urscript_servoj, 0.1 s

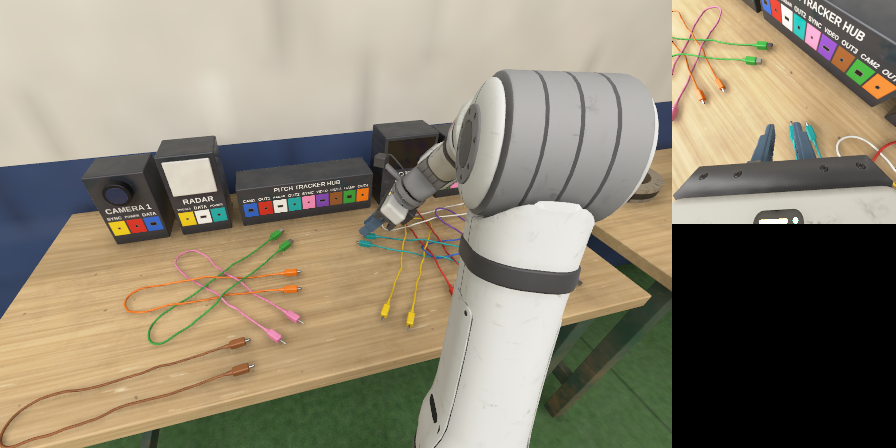R joints 21 14 111 44 55 -102, 561 -56 74, 33 49 -81, 83 -56 -1, 25. Torso joints 335. Base. Head -12 38. Camera 9 132 530, 77 -16 -61, -20 -98 0
servoj([0.3667, 0.2432, 1.9338, 0.7708, 0.9677, -1.7889])
rq_move(196)
set_torso([0.335])
set_base([0.000, 0.000, 0.0000])
set_head([-0.2023, 0.6588])

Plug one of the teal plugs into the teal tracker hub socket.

servoj([0.3931, 0.3137, 1.9060, 0.8309, 1.0011, -1.9300])
set_head([-0.2011, 0.6593])
